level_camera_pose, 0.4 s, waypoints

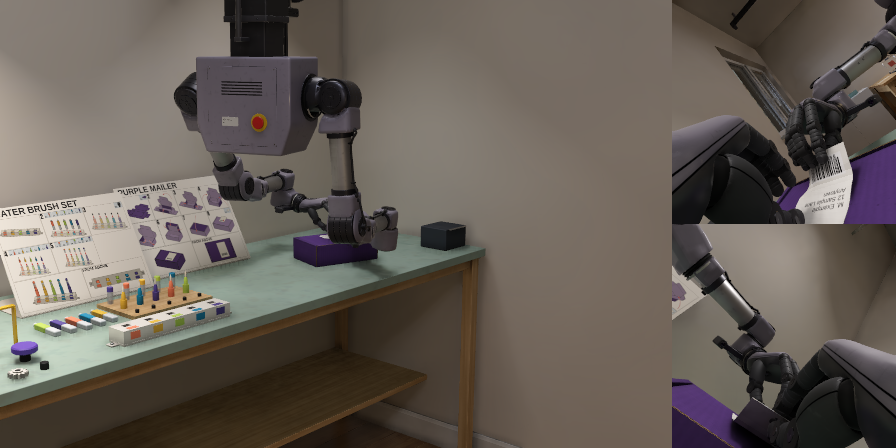R 22 593 2870, -45 53 72, -28 -85 45, 0, tips 16 39 123, 21 50 125, 5 51 124, -11 47 121, -28 48 109. L -10 590 2938, 57 76 -32, -66 65 36, 21, tips 15 -29 124, 22 -65 125, 5 -65 126, -12 -65 122, -32 -66 110. Base. Camera 693, 0 19 98, 100 0 0
R506648967455553572472415545000t500500500i500500500m500500500r500500500l500500500 L498648985557576468434565536021t500500500i500500500m500500500r500500500l500500500 B500500500

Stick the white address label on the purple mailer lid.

Rt502508497i499494498m500497498r500499500l500501500 L498651984558576469433565536020
